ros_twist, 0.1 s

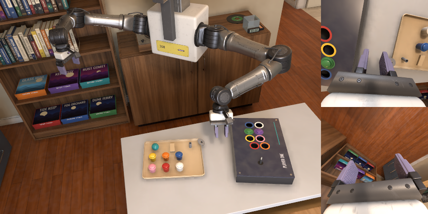R 534 -360 1090, 1 2 -100, 100 7 2, 94. L 505 458 924, 37 20 -91, 47 -88 0, 30. Base. Camera 1331 727 1860, -62 -43 -66, -50 86 -10

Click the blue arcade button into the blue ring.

right_twist: {linear: {x: 0.000, y: 0.000, z: 0.000}, angular: {x: 0.00, y: 0.00, z: 0.00}}
right_gripper: {position: 0.094}
left_twist: {linear: {x: 0.167, y: -0.168, z: -0.024}, angular: {x: 0.00, y: 0.01, z: -0.27}}
left_gripper: {position: 0.030}
cmd_vel: {linear: {x: 0.000, y: 0.000}, angular: {z: 0.00}}
